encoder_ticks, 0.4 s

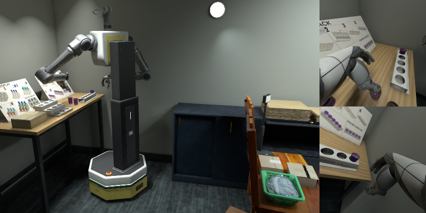R joints -17 33 -27 124 -12 -53 45, 445 -292 110, 21 0 -98, 98 -1 21, 53, tips 13 16 134, 26 85 135, 7 85 135, -11 44 71. L joints 21 50 -56 115 37 -34 55, 515 111 135, -16 -51 -84, -93 36 -4, 79, tips 11 -3 134, 26 -99 136, 6 -99 135, -11 -43 71. Torso joints 880. Base. Camera -1585 1520 665, 56 -78 -28, -81 -59 1
1858,2427,1739,3460,1916,1440,2559,53,13,16,134,26,85,135,7,85,135,-11,44,71,2287,2618,1409,3360,2468,1665,2669,79,11,-3,134,26,-99,136,6,-99,135,-11,-43,71,880,0,0,2048

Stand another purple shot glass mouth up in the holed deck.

1858,2427,1739,3460,1916,1440,2559,53,13,17,134,26,86,135,7,85,135,-11,44,71,2331,2758,1322,3330,2672,1829,2508,79,11,-3,134,26,-99,136,6,-99,135,-11,-43,70,880,0,0,2048
